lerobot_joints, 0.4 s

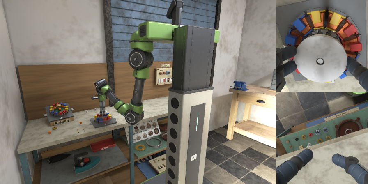R joints 43 -7 138 -35 -106 -137, 267 -478 98, 0 0 -100, 24 97 0, 66, tips 0 -21 146, 12 104 128, -12 21 147. L joints 30 2 127 25 -101 146, 430 379 91, -7 3 -100, 96 -26 -7, 67, tips 0 41 145, 12 -43 146, -12 -43 146. Torso joints 581. Base. Camera -701 689 519, 85 -48 -23, -50 -87 -1
{"right_j1.pos": 43.1, "right_j2.pos": -6.7, "right_j3.pos": 137.6, "right_j4.pos": -35.3, "right_j5.pos": -105.6, "right_j6.pos": -136.5, "right_grip.pos": 53, "right_thumb_x.pos": 0.0, "right_thumb_y.pos": -21.2, "right_thumb_z.pos": 145.6, "right_index_x.pos": 11.5, "right_index_y.pos": 103.7, "right_index_z.pos": 128.1, "right_middle_x.pos": -11.5, "right_middle_y.pos": 21.0, "right_middle_z.pos": 147.0, "left_j1.pos": 30.0, "left_j2.pos": 2.4, "left_j3.pos": 127.2, "left_j4.pos": 24.8, "left_j5.pos": -101.2, "left_j6.pos": 145.6, "left_grip.pos": 53, "left_thumb_x.pos": 0.0, "left_thumb_y.pos": 40.8, "left_thumb_z.pos": 145.4, "left_index_x.pos": 11.5, "left_index_y.pos": -42.9, "left_index_z.pos": 146.3, "left_middle_x.pos": -11.5, "left_middle_y.pos": -42.9, "left_middle_z.pos": 146.3, "t1.pos": 581.0, "forward.pos": 0.0, "left.pos": 0.0, "turn_left.pos": 0.0}

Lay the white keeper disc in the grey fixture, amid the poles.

{"right_j1.pos": 43.1, "right_j2.pos": -6.7, "right_j3.pos": 137.6, "right_j4.pos": -35.3, "right_j5.pos": -105.6, "right_j6.pos": -136.5, "right_grip.pos": 52, "right_thumb_x.pos": 0.0, "right_thumb_y.pos": -21.4, "right_thumb_z.pos": 145.8, "right_index_x.pos": 11.5, "right_index_y.pos": 104.0, "right_index_z.pos": 128.4, "right_middle_x.pos": -11.5, "right_middle_y.pos": 20.9, "right_middle_z.pos": 147.0, "left_j1.pos": 30.1, "left_j2.pos": 0.6, "left_j3.pos": 125.1, "left_j4.pos": 24.6, "left_j5.pos": -97.6, "left_j6.pos": 143.9, "left_grip.pos": 41, "left_thumb_x.pos": 0.0, "left_thumb_y.pos": 35.7, "left_thumb_z.pos": 145.1, "left_index_x.pos": 11.5, "left_index_y.pos": -37.6, "left_index_z.pos": 146.2, "left_middle_x.pos": -11.5, "left_middle_y.pos": -38.5, "left_middle_z.pos": 146.2, "t1.pos": 581.0, "forward.pos": -0.1, "left.pos": 0.2, "turn_left.pos": 0.0}
